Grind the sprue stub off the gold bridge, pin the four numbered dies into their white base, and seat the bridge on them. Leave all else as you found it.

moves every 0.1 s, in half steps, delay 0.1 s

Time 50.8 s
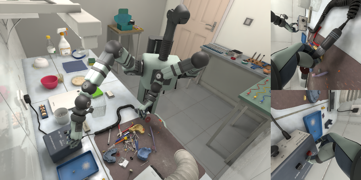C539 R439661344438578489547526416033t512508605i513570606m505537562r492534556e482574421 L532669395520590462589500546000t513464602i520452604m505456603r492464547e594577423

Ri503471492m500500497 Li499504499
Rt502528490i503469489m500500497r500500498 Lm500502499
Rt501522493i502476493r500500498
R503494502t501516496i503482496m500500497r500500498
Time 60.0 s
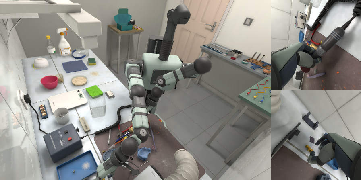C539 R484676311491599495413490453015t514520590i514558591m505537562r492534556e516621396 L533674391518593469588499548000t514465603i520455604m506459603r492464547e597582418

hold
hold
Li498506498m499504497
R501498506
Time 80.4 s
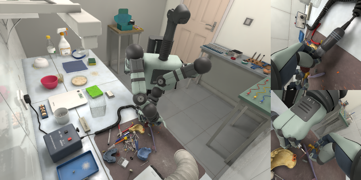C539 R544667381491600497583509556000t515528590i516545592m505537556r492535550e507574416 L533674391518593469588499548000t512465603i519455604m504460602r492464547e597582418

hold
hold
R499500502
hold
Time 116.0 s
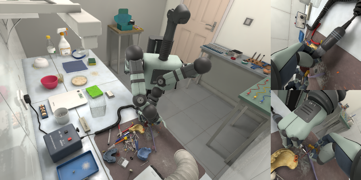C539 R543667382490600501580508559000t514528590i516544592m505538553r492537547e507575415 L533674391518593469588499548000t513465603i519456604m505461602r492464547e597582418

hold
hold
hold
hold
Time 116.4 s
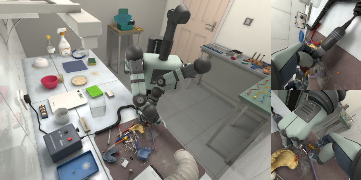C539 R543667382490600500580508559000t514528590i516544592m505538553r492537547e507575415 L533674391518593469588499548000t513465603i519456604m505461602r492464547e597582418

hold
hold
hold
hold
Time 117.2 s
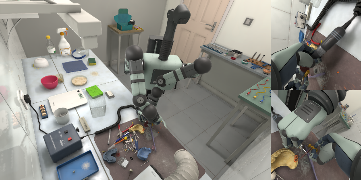C539 R543667382490600500580508559000t514528590i516544592m505538553r492537547e507575415 L533674391518593469588499548000t513465603i519456604m505461602r492464547e597582418

hold
hold
hold
hold
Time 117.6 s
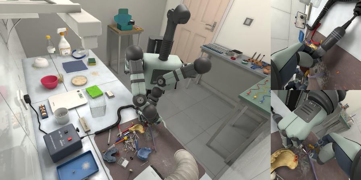C539 R543667382490600500580508559000t514528590i516544592m505538553r492537547e507575415 L533674391518593469588499548000t513465603i519456604m505461602r492464547e597582418

hold
hold
hold
Lm500503498
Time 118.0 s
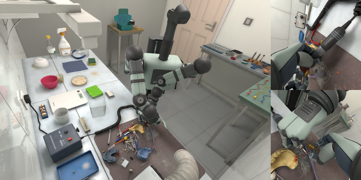C539 R543667382490600500580508559000t514528590i516544592m505538553r492537547e507575415 L533674391518593469588499548000t513465603i519456604m505461602r492464547e597582418

hold
hold
hold
hold
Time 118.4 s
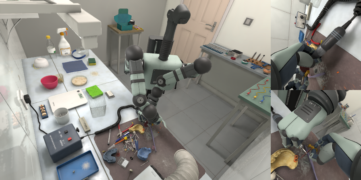C539 R543667382490600501580508559000t514528590i516544592m505538553r492537547e507575415 L533674391518593469588499548000t513465603i519456604m505461602r492464547e597582418

hold
hold
hold
hold
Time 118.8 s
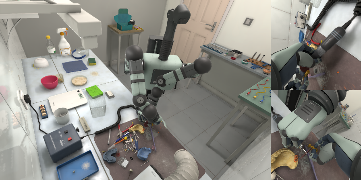C539 R543667382490600501580508559000t514528590i516544592m505538553r492537547e507575415 L533674391518593469588499548000t513465603i519456604m505461602r492464547e597582418

hold
hold
Li500504498
hold
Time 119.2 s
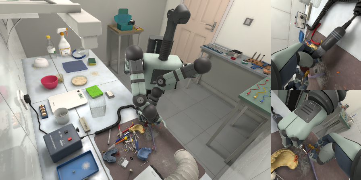C539 R543667382490600501580508559000t514528590i516544592m505538553r492537547e507575415 L533674391518593469588499548000t513465603i519456604m505461602r492464547e597582418

R501498503 Lt498491497
Li499503499
hold
hold
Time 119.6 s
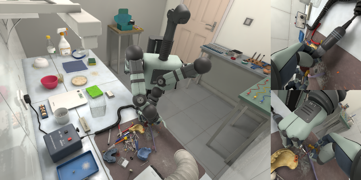C539 R542667382490600501580508559000t514528590i516544592m505538553r492537547e507575415 L533674391518593469588499548000t513464603i520456604m505460602r492464547e597582418

Li499504498
Li499505498
hold
Li499504499
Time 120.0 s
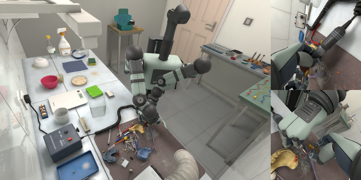C539 R542667382490600500580508559000t514528590i516544592m505538553r492537547e507575415 L533674391518593469588499548000t513464604i519456604m505460602r492464547e597582418

hold
hold
Li499505498
hold
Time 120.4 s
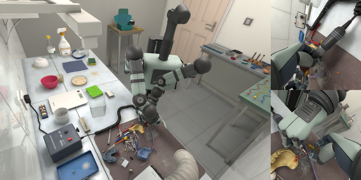C539 R542667382490600500580508559000t514528590i516544592m505538553r492537547e507575415 L533674391518593469588499548000t513464604i519455604m505460602r492464547e597582418

hold
hold
hold
hold
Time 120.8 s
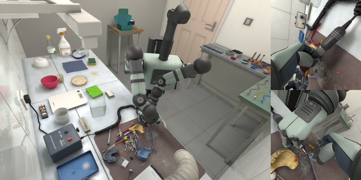C539 R542667382490600500580508559000t514528590i516544592m505538553r492537547e507575415 L533674391518593469588499548000t513464604i519456604m505460602r492464547e597582418

hold
hold
hold
hold
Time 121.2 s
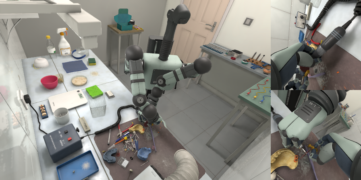C539 R542667382490600500580508559000t514528590i516544592m505538553r492537547e507575415 L533674391518593469588499548000t513464604i519456604m505460602r492464547e597582418

hold
hold
hold
hold
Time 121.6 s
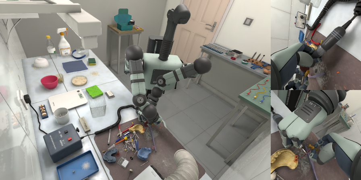C539 R542667382490600500580508559000t514528590i516544592m505538553r492537547e507575415 L533674391518593469588499548000t513464604i519456604m505460602r492464547e597582418

Rt502507496i501496498
hold
hold
hold
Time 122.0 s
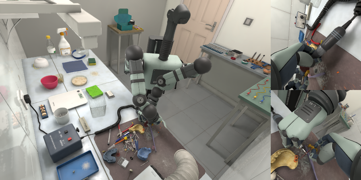C539 R542667382490600500580508559000t515528590i516544592m505538553r492537547e507575415 L533674391518593469588499548000t513464604i519456604m505460602r492464547e597582418

hold
hold
hold
hold
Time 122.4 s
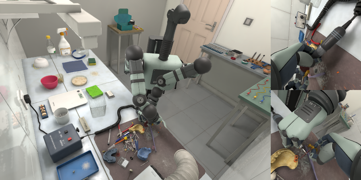C539 R542667382490600500580508559000t515529590i516544592m505538553r492537547e507575415 L533674391518593469588499548000t513464604i519456604m505460602r492464547e597582418

hold
hold
hold
hold
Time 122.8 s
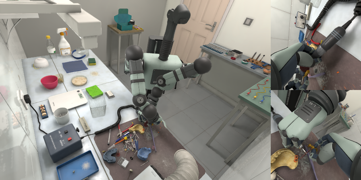C539 R542667382490600500580508559000t515529590i516544592m505538553r492537547e507575415 L533674391518593469588499548000t513464604i519456604m505460602r492464547e597582418

hold
hold
hold
hold
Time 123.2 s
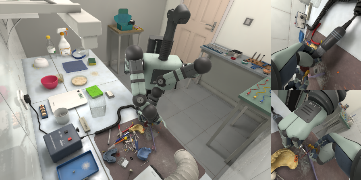C539 R542667382490600500580508559000t515529590i516544592m505538553r492537547e507575415 L533674391518593469588499548000t513464604i519456604m505460602r492464547e597582418

hold
Li499504499
hold
hold
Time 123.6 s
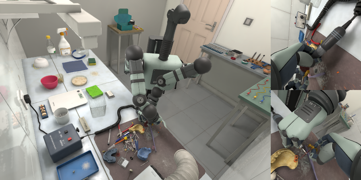C539 R542667382490600500580508559000t515529590i516544592m505538553r492537547e507575415 L533674391518593469588499548000t513464604i519456604m505460602r492464547e597582418

Li499505498
hold
hold
R499498502
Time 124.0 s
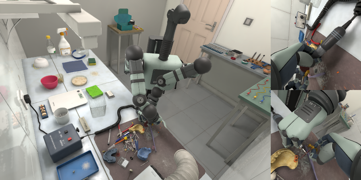C539 R542667382490600500580508559000t515529590i516544592m505538553r492537547e507575415 L533674391518593469588499548000t513464604i519456604m505460602r492464547e597582418

hold
hold
hold
hold
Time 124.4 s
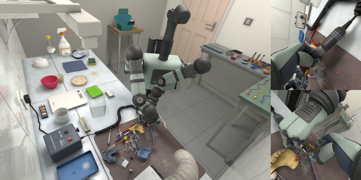C539 R542667382490600500580508559000t515529590i516544592m505538553r492537547e506575415 L533674391518593469588499548000t513464604i519456604m505460602r492464547e597582418

hold
hold
hold
hold
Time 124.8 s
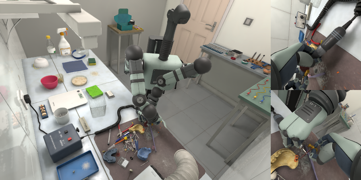C539 R542667382490600500580508559000t515529590i516544592m505538553r492537547e506575415 L533674391518593469588499548000t513464604i519456604m505460602r492464547e597582418

hold
hold
hold
hold
